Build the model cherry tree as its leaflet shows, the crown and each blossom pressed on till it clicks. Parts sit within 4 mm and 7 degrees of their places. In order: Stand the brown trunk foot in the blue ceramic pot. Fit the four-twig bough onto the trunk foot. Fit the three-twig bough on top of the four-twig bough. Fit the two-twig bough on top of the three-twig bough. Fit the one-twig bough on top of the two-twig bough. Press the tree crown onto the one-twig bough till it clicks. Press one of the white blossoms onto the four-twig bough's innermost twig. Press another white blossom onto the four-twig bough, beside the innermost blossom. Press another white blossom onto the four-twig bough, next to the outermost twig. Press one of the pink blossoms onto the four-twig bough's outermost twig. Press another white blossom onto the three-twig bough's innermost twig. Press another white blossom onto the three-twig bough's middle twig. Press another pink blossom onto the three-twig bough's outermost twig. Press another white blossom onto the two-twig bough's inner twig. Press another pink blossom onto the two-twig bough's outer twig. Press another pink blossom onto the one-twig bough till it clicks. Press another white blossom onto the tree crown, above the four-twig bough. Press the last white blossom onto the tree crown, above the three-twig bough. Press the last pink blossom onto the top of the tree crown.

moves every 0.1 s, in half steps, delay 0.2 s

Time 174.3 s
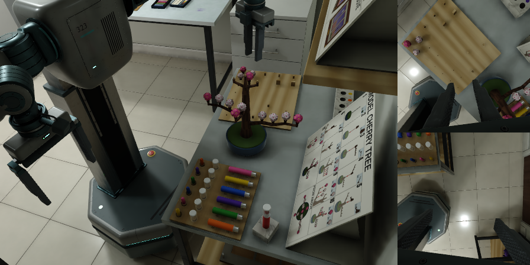C545 R407646367500600500445500417128e328599342 L529655494499600499556500417038e528580579

L510600627500508500500
L511600625502508500500
L507600623500508498500
L506598618500508498500
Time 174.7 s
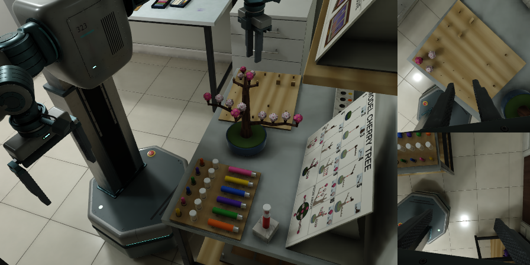C545 R407646367500600500445500417128e328599342 L532672516499600500551500414038e521592600

L503586605500506498500
L503572587500506498500
L502550562
L501534539
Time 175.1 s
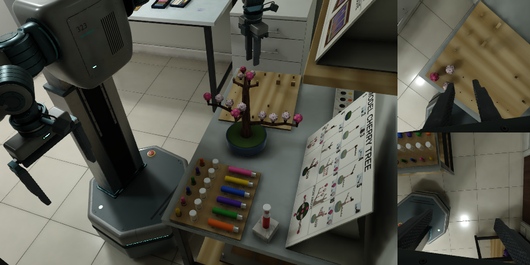C545 R407646367500600500445500417128e328599342 L533690538500600499546500411038e507603618

L500518520
hold
hold
hold
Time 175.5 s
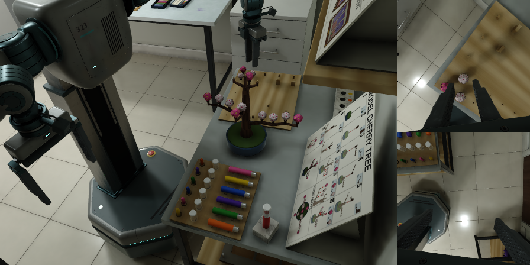C545 R407646367500600500445500417128e329599342 L533696544500600500545500411038e504605621

hold
hold
L498498500
L498498498
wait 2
L498498500
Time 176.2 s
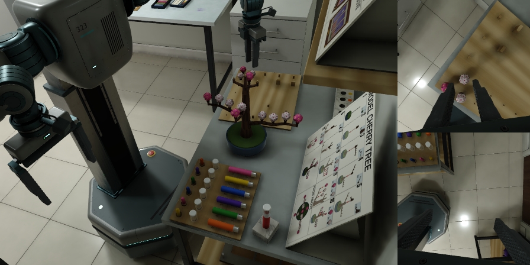C545 R407646367500600500445500417128e329599342 L533696544500600500545500411038e504605621

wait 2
L498512502
L500530500
L502554500e523502481
L502570500500500502500e522506474
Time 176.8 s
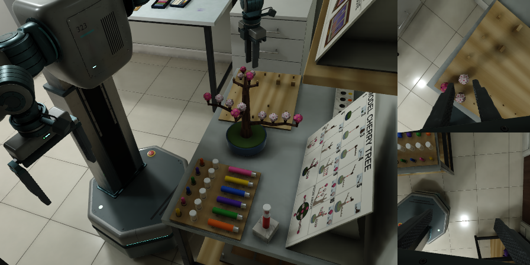C545 R407646367500600500445500417128e329599342 L533698544500600500545500411038e505605621

L502564500e519508480
L498550502500500500500e514512485
L498526502e508508490
L498510502500500498462e503506495
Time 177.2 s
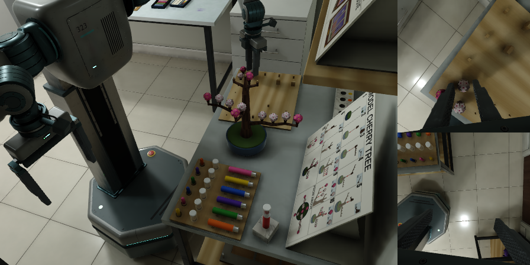C545 R407646367500600500445500417128e328599342 L534709544499600500545500411038e508606617

hold
L498500500500500500500
hold
L498496500
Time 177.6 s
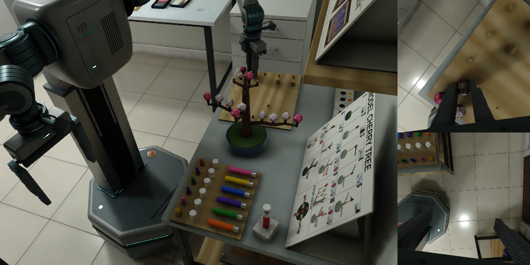C545 R407646367500600500445500417128e328599342 L534710544500600500545500411025e508607617

L498484500
L498470498
L499450487
L498432471
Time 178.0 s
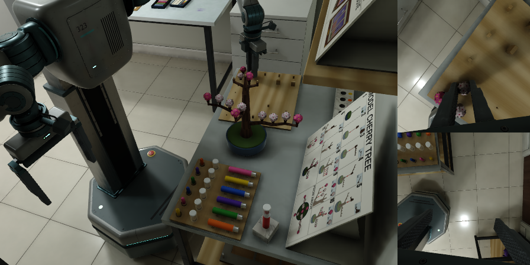C545 R407646367500600500445500417128e328599342 L534708544500600500545500411025e508607617

L499414442500502500500
L498400416
L499392395500504500500e560460425
Re504506499 L497388387e565450410
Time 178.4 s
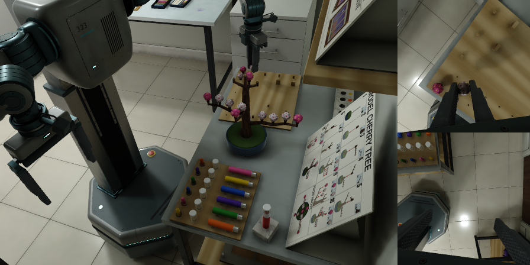C545 R407646367500600500445500417128e328599342 L534698538500600500545500411025e509605616

L494388382500504500500e565446402
L492390381e560444397
L490392379e555440393
L489396377500502500500e551438384
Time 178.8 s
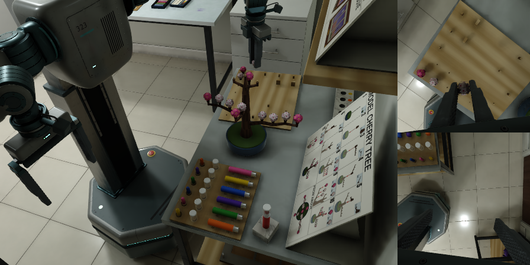C545 R407646367500600500445500417128e329599342 L534677516500600500543500410025e522595599

L487398376e543436383
L485398374500502500500e536436375
L484402371e529436373
L484404369498502500500e521438371
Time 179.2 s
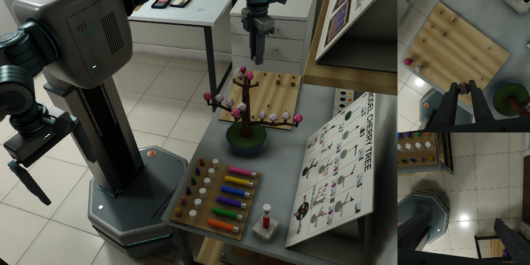C545 R407646367500600500445500417128e329599342 L532662498500600501542501409025e528587585

L483410367e513440370
L481414367498502500500e506444366
L479420366e498448364
L480426370498502500500e491452367
